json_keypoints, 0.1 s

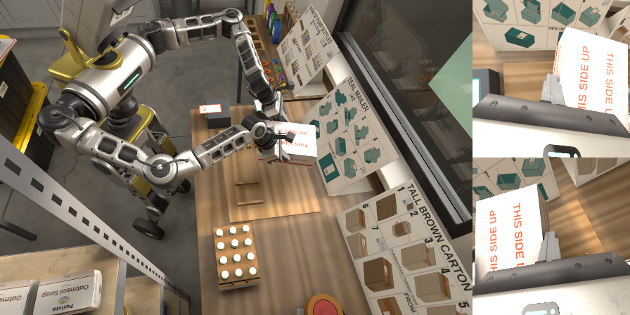R 636 62 199, 57 24 -79, 32 -95 -6, 0. L 590 225 199, 61 9 -79, 22 -97 6, 0. Base. Camera 636 -471 948, -18 52 -84, 93 38 4
{"right": {"points": [567.5, 33.2, 293.4, 632.6, 71.7, 199.7, 638.9, 52.7, 198.5]}, "left": {"points": [516.5, 214.0, 293.2, 592.3, 215.2, 199.6, 587.8, 234.7, 198.3]}, "base": [0.0, 0.0, 0.000]}

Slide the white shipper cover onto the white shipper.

{"right": {"points": [550.8, 45.9, 319.4, 620.4, 75.5, 225.7, 624.2, 55.9, 224.5]}, "left": {"points": [527.1, 220.3, 321.1, 602.3, 209.8, 227.7, 600.6, 229.7, 226.2]}}
